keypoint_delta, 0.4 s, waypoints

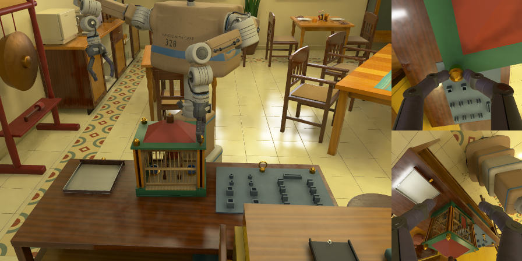R -436 495 1493, 18 97 -17, 69 0 72, 69, tips 0 -43 146, 0 42 147. L 14 590 1066, 0 100 0, 21 0 98, 18, tips 0 17 146, 0 -17 146. Base. Camera 854, 0 47 88, 100 1 0

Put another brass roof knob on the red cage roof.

R500500500497500497503500503t500500500i500500500 L500510500497500486503500514t500487495i500519492
